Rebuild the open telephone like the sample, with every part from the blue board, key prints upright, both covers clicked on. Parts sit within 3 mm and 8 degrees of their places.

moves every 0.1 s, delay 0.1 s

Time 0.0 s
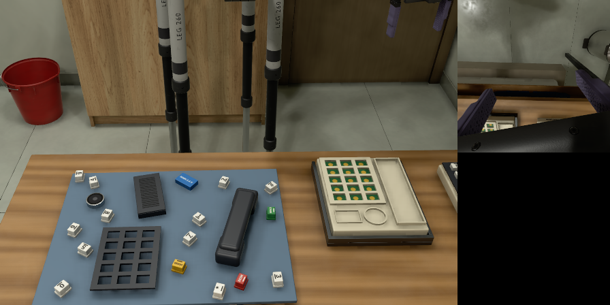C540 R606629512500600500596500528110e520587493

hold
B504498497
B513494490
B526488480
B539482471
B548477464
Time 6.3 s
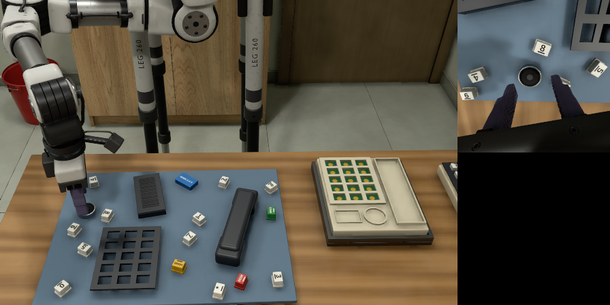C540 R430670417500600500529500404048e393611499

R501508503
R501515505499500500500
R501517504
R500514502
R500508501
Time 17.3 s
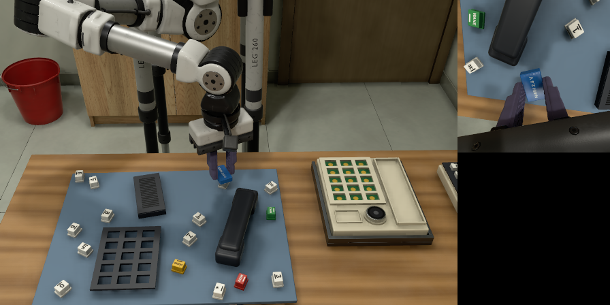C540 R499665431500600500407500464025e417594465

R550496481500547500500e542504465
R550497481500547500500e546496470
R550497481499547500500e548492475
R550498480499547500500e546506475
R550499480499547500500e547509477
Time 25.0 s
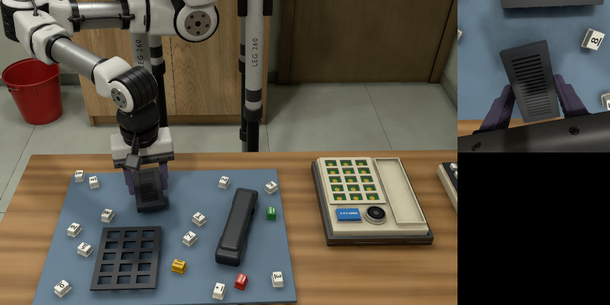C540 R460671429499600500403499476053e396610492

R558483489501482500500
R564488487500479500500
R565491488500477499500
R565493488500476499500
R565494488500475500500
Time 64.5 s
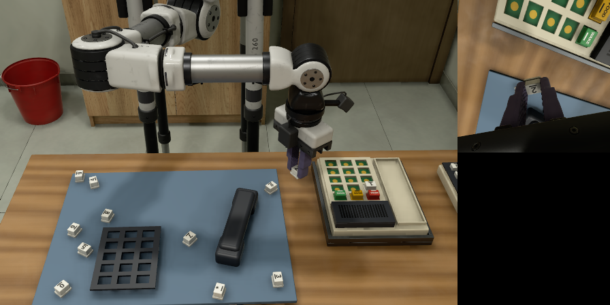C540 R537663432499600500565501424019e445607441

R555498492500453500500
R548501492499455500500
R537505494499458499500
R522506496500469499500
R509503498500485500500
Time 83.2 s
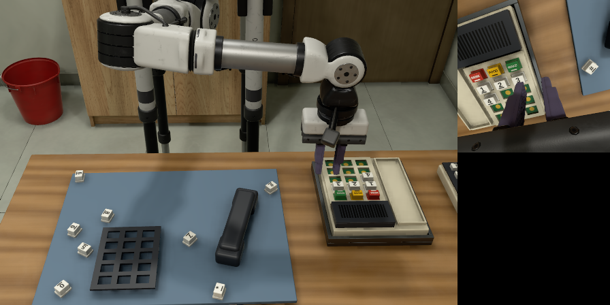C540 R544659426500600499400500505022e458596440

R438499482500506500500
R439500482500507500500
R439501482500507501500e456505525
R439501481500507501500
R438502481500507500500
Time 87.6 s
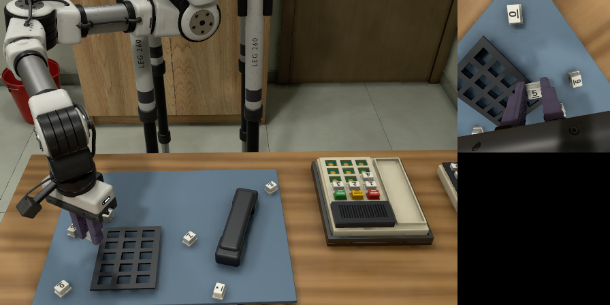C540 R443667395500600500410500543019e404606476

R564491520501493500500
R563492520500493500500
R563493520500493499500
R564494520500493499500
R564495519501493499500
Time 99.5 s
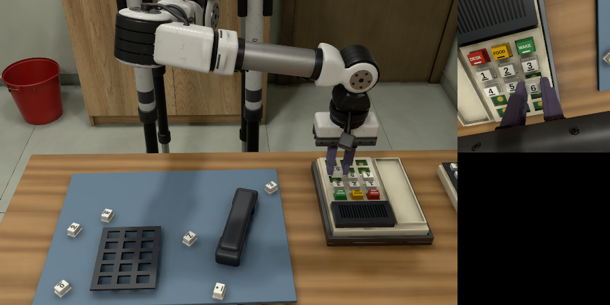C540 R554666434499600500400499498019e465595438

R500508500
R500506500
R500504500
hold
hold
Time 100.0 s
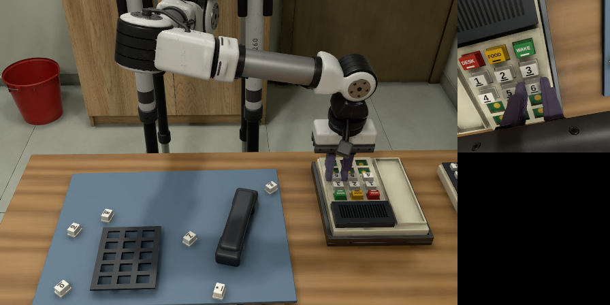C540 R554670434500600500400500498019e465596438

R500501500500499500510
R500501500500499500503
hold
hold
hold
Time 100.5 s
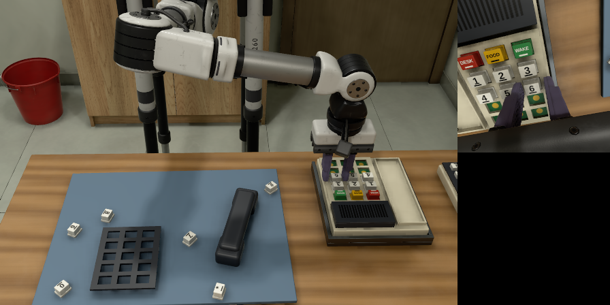C540 R553670434500600500400500497025e465596438

hold
hold
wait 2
R499486500
R495473498
R478475490500495500500
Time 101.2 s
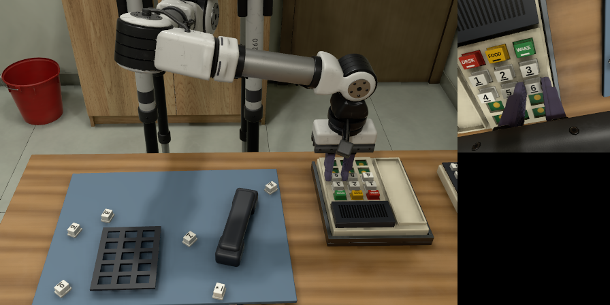C540 R554668434499600500400499497022e465595438

R458487481500488500500
R447496476500484500500
R446499475500483500500
R446501475500482501500
R446503475500481500500
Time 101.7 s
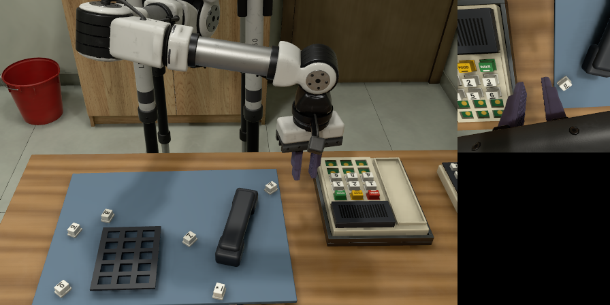C540 R533661425500600500403500477022e446594444

R446504476500481500500
R446504476500481500500
R447505475500481501500
R447507475500481501500
R447509476500481500500
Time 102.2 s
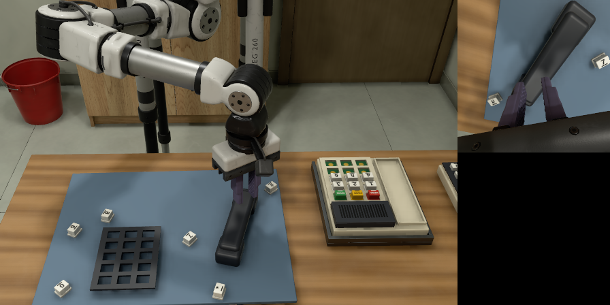C540 R505663412500600500416500445022e426600454

R448510477500482500500
R459511482500484500500
R472512488500486500500
R486508494499491500500
hold
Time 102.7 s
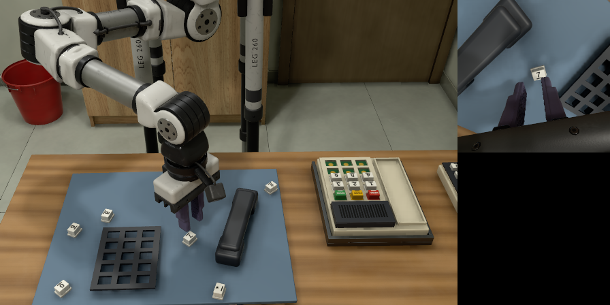C540 R482668402500600501437501422022e415606462

hold
R501500500500500501500
hold
R500501499500500500510
R502506498
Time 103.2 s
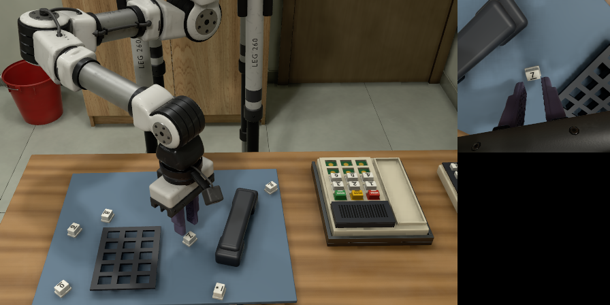C540 R481669401499600500440500420022e415606462

R504512497
R504517498
R501517499e500513497
R500511500e500509498
hold
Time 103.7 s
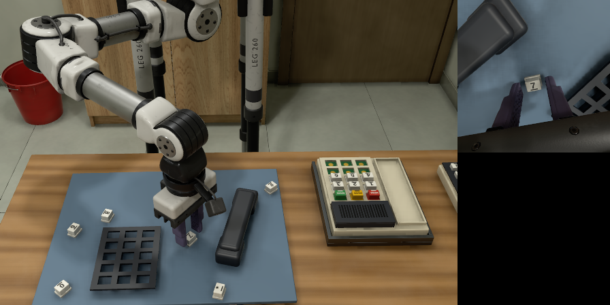C540 R482675400499600500440500420032e416610461

hold
R500500500
R500500500500500500483
hold
hold
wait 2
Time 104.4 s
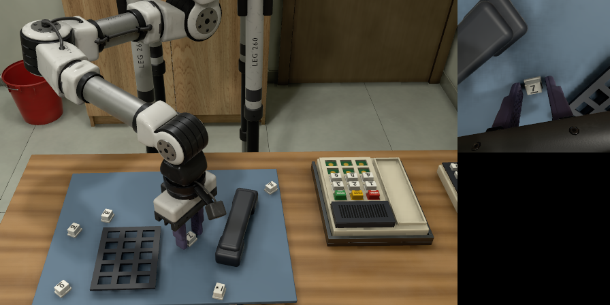C540 R482676400499600500440500420030e416611460

hold
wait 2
R500498500500500500496
R500486500
R503473502500501500500
R519469509500505500500
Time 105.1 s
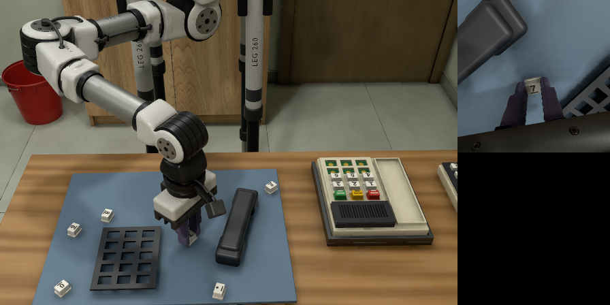C540 R482674400500600500440500420019e416610461

R537473517500509500500
R550482522501512500500
R555489525501514500500
R557494526500515500500
R557495527500516500500
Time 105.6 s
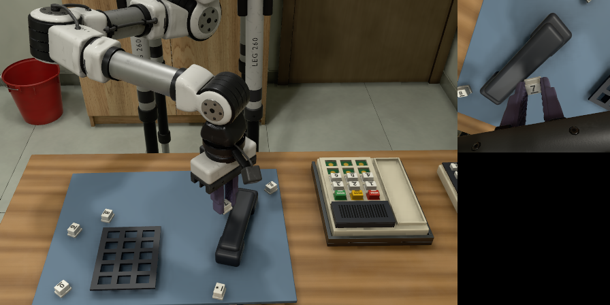C540 R501662409499600500427500432019e424601455

R557496527500517500500
R557497527500517500500
R557498527500517500500
R558499526500517499500
R558499526500517499500
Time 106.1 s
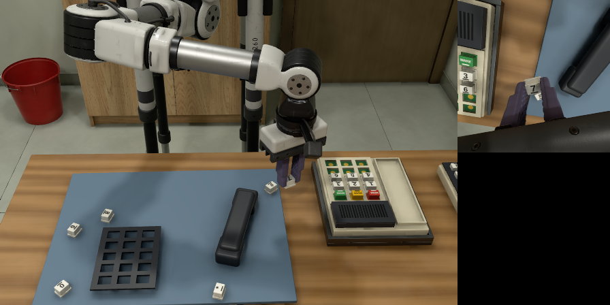C540 R531660423499600500410499457019e445595444

R557501526500517500500e551497487
R557503526500517500500
R555505526500516499500
R544507521500514499500
R531510515500512500500
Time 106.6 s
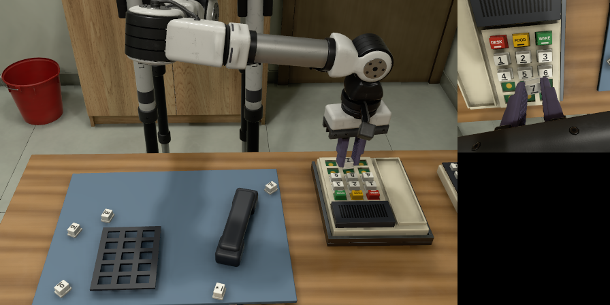C540 R561661437499600500401499486019e472593438

R516508507500508500500
hold
R500500500
hold
R500501500
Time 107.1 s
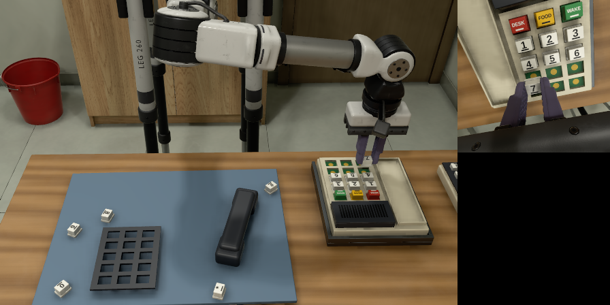C540 R570664441499600500400499498019e481593438

R500505499
R499510499
R499512500
R500510500
R500507500
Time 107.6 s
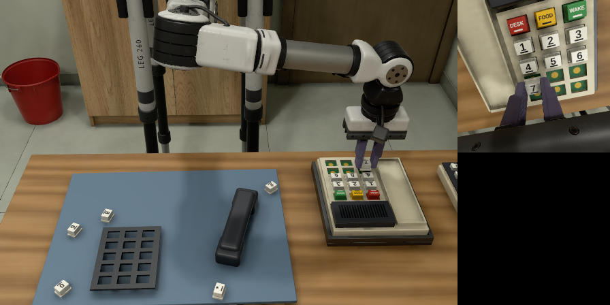C540 R569668441499600500400499498019e481595437

R500506500
R500504500
hold
hold
R500501500500500500510
R500501500500500500503
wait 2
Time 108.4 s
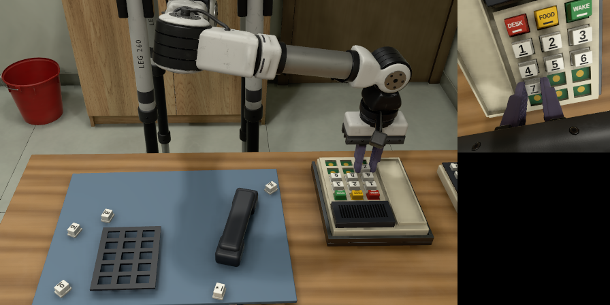C540 R570670441499600500400499498019e481596437

hold
hold
hold
R500485500
R495472499500499500500
R474472495500494499500
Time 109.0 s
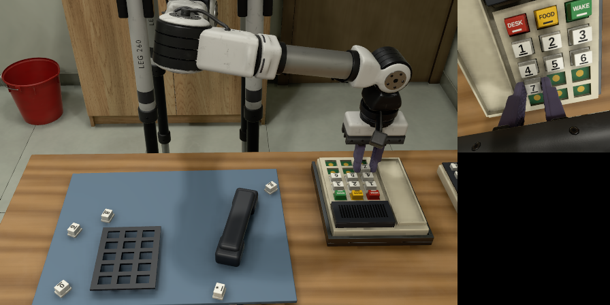C540 R570668441499600500400499498022e481595437

R450482490500489500500
R437490487500486500500
R435495487500484500500e435504512
R435498487501483500500
R434499487501482501500
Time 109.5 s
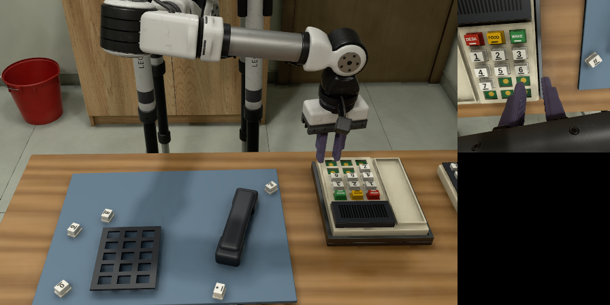C540 R545659436500600499402500478022e456591442

R434500487500481501500
R434500487500481500500
R435501487500481500500
R435502487500481500500
R435503487500481501500
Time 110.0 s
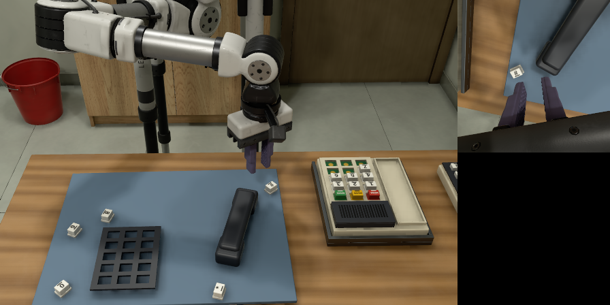C540 R511659429500600500415500447022e425597456

R434504487500481501500
R434504487500481501500
R435505487500481500500e470518537
R435506487500481500500
R435508487500482501500
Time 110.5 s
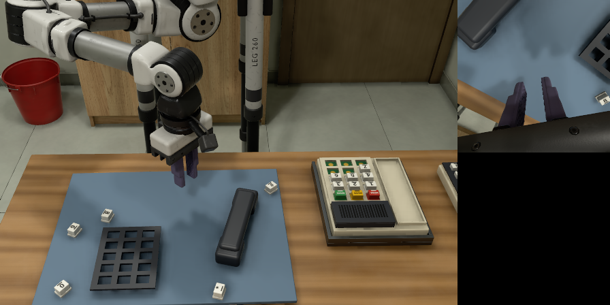C540 R476661422500600500438500421022e404605476

R435509487500482501500
R438512488500483501500
R450515490500484500500
R466516493500486500500
R483510497500491501500
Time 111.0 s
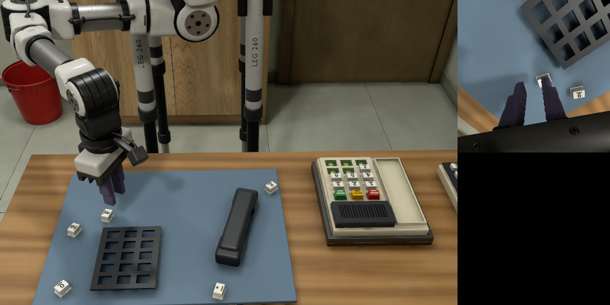C540 R444666416500600501466501406022e395612491

R494503499
hold
hold
R504507499500500500510
R506513498
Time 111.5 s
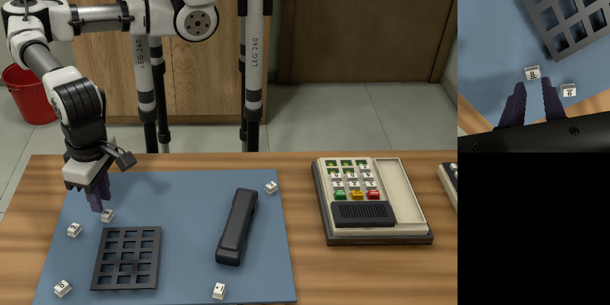C540 R440669415499600501473500404022e395614493

R504518499
R501517500
R500511500
hold
hold
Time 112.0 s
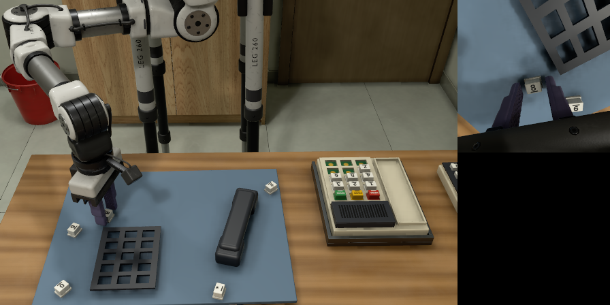C540 R441676415499600501473501404032e395617492

hold
hold
hold
R500500500500500500483
hold
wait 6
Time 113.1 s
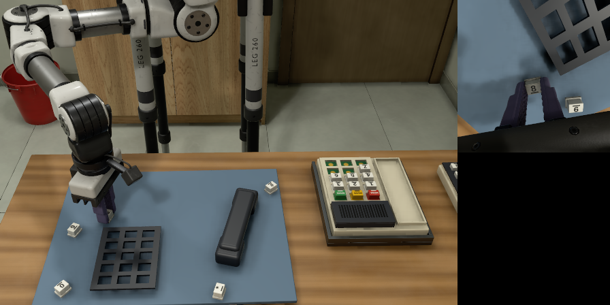C540 R441676415499600501473500404019e395617492

hold
R500500500500500500496
R502493500
R504480501
R517474504500503500500
R538478508500509500500
R554484511500513500500
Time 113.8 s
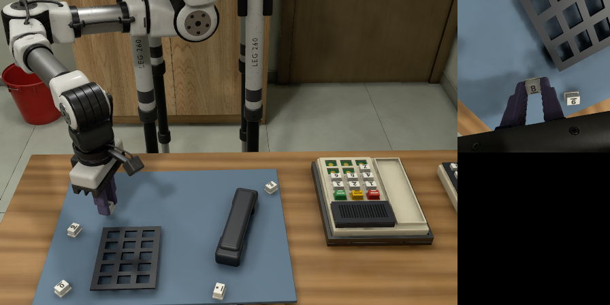C540 R444670416499600500472500404019e396614491

R559488512500515500500e513492474
R560491513500517500500
R560493513500518499500
R560493513500518499500
R560494513500518499500
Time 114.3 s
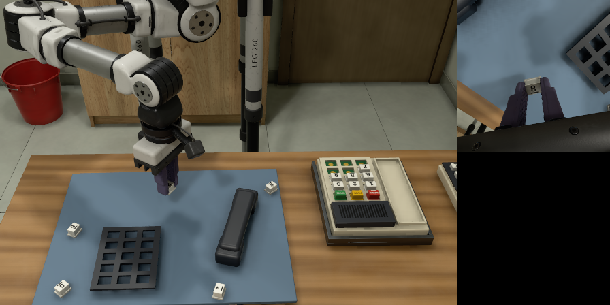C540 R474663422499600500446499416019e403608477

R560495513500519500500
R560496513501519500500
R560496513500520500500
R561496512500520499500
R560497513500519499500
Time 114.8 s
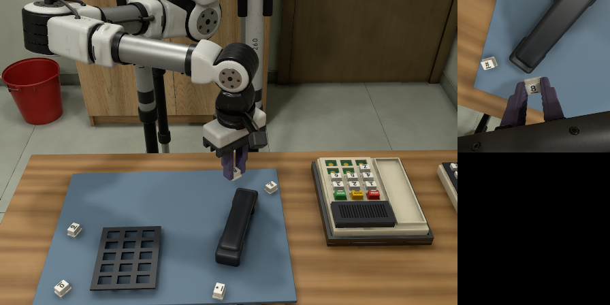C540 R506661429499600500421499439019e421600458

R560498513500519500500e550492470
R560499513500519500500
R561500513500519499500
R560501513500518499500
R559503512500517500500
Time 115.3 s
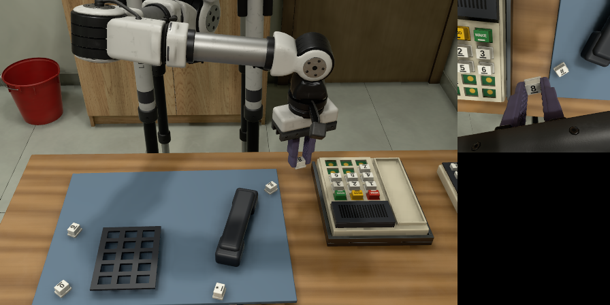C540 R538660435499600501405499470019e449595443

R552507511499516500500
R540511509499515500500
R523510505500511499500
R509505502500505499500
R502501500
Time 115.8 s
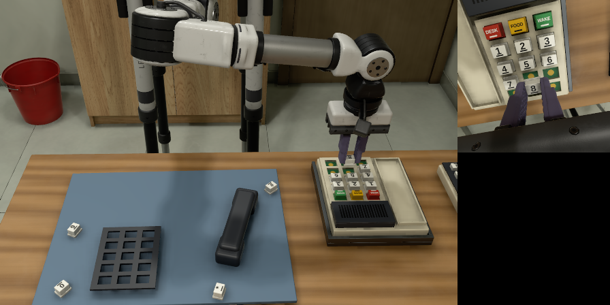C540 R561664441499600500400499497019e473594438

hold
hold
R499506500
R499512500
R500513500
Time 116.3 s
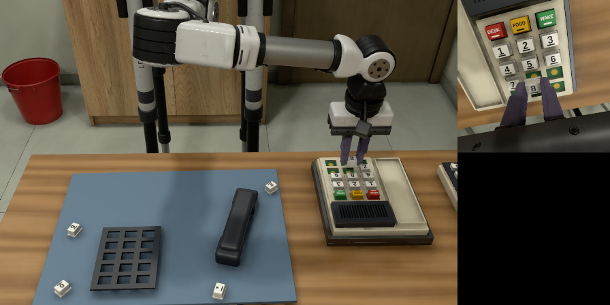C540 R562665441499600500400499498019e473594438

R500510500
R500507500
R500506500
hold
hold
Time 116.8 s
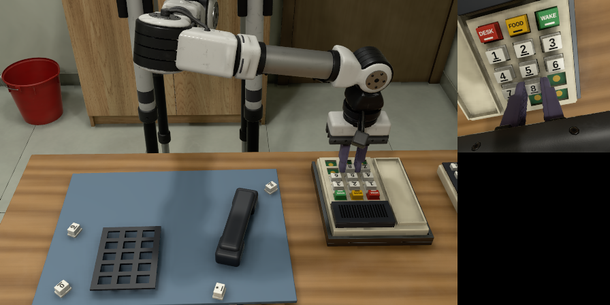C540 R562670440499600500400499497019e473596437

R500501500500500500510
R500501500500500500503
hold
hold
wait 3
R499485500
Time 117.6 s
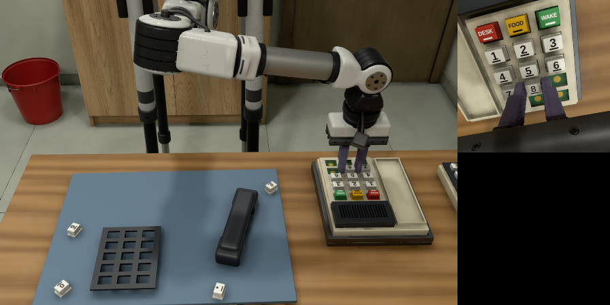C540 R562670441500600500400500497022e473596437

R495472499500499500500
R475472494500495500500
R453482488500491500500e453496509
R441490484500488500500e441503512
R439494484500487500500
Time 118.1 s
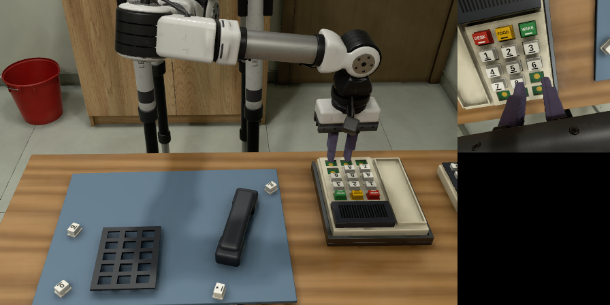C540 R552660438500600500400500491022e462592440

R438497484500486501500
R438498484501485501500
R438499484501485500500
R438500484500485500500
R438501484500485501500
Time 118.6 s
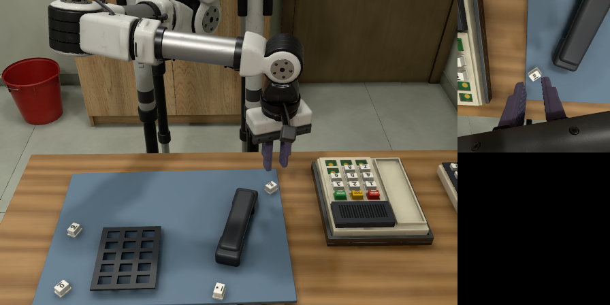C540 R519658430500600500406500465022e432596451

R438501485500484501500
R438502485500484500500
R438502484500484500500
R438503484500484500500
R439504484500484501500
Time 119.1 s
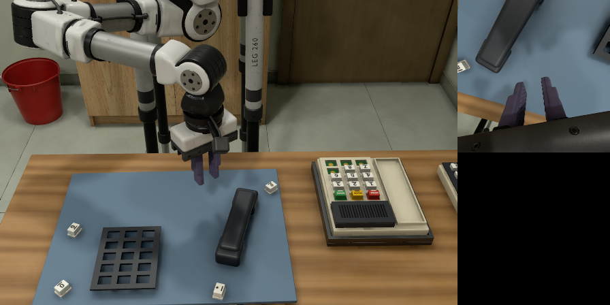C540 R486659422500600500420500440022e410602469

R438505484500484501500
R438505485500484500500e481515528
R438506485500485500500
R439507484499485501500
R439509484499486501500
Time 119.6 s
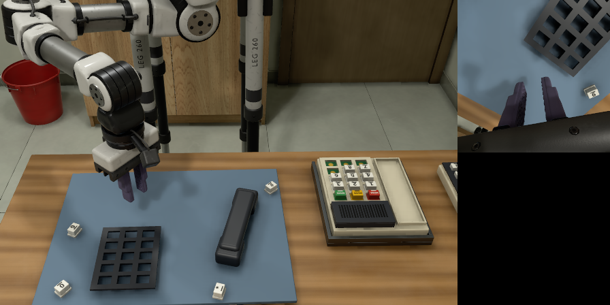C540 R454662413500600501440501420022e399609484

R442512486500486500500
R453515488500487501500
R468516492500489501500
R484510496500493501500
hold
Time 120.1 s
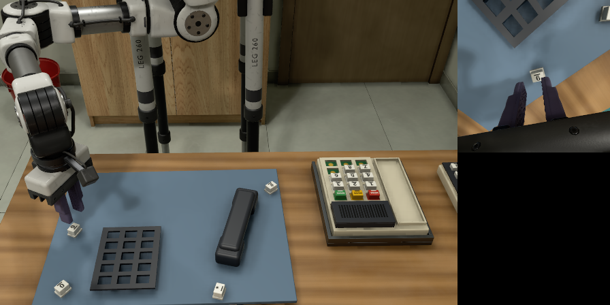C540 R427668407500600501460500408022e396614491

hold
hold
hold
hold
R503507498500500500510
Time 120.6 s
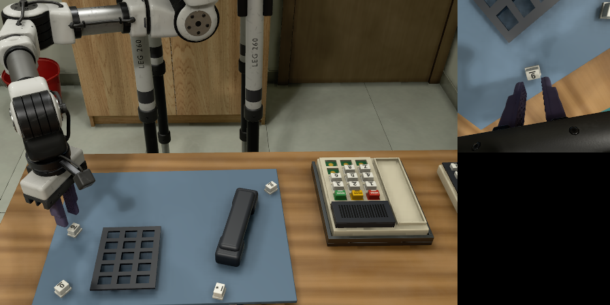C540 R426669407499600501463500407022e396614491

R506513497
R505518498
R501517500
R500511501
hold
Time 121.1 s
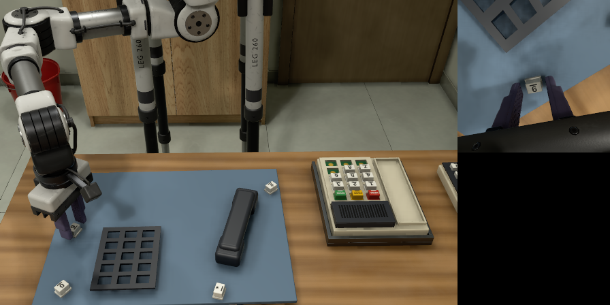C540 R428676406499600501463500407032e396617489

R500500500
hold
hold
hold
R500500500500500500483
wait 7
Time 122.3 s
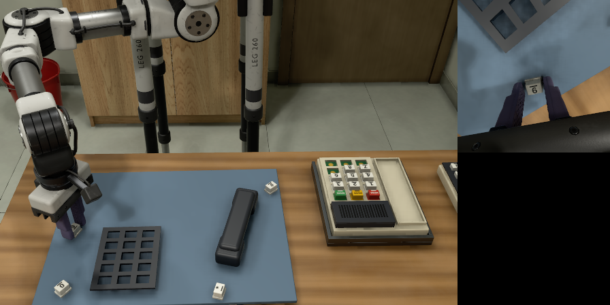C540 R428676406499600501463500407021e396618490

hold
hold
R501493500500500500496
R504480501
R518473504499495500500
R540477511500486499500
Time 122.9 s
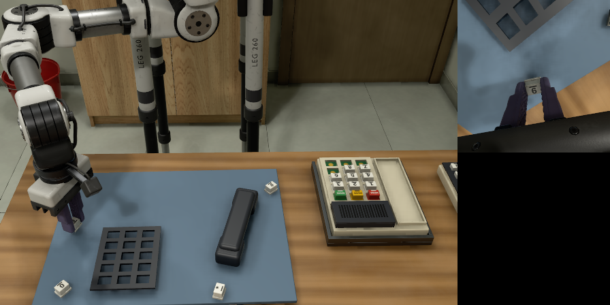C540 R429671406499600500463500407019e396616490

R556484515500479500500
R562488517501476500500e508496483
R563490517501475500500
R563492517501473499500
R563493517500472499500
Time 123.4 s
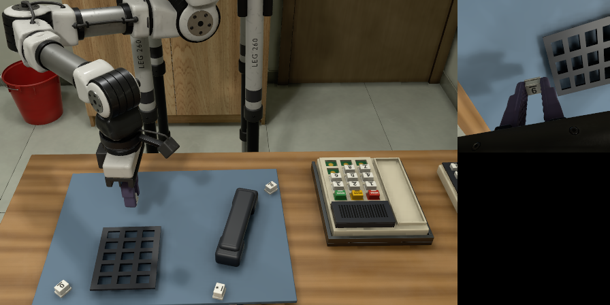C540 R459663414499600500502500400019e399612483

R563494517500472499500
R563495517500471499500
R562496517500470500500
R562496518500470500500
R563497518501470500500
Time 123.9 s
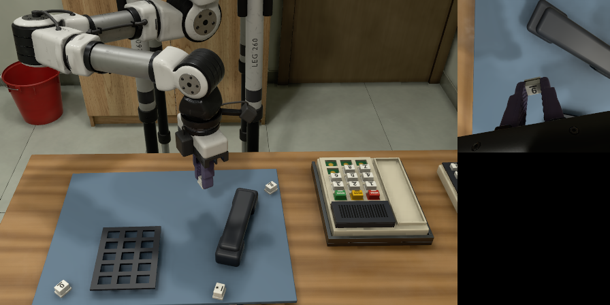C540 R492661423499600500553500415019e410610466

R563497517501470499500
R563498517500471499500
R563499517500471499500
R563500517500472500500e553502468
R563502517500473500500e557505471
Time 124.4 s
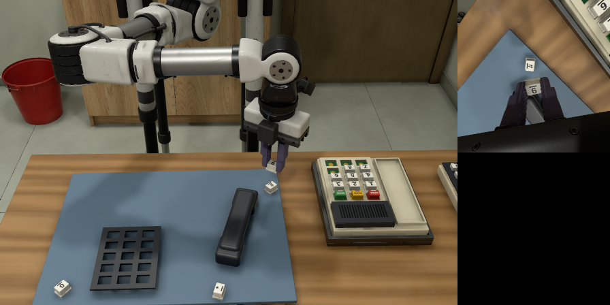C540 R525659432499600500589501455019e433608447

R562504517500474499500e560505476
R555508516500475499500
R542512512500477499500
R525511507500483499500
R510506503500492500500
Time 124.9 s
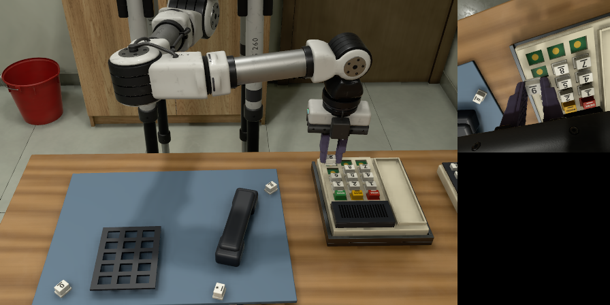C540 R552663440499600500600501498019e462611436

hold
hold
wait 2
R500506500
R500511500
R500512500
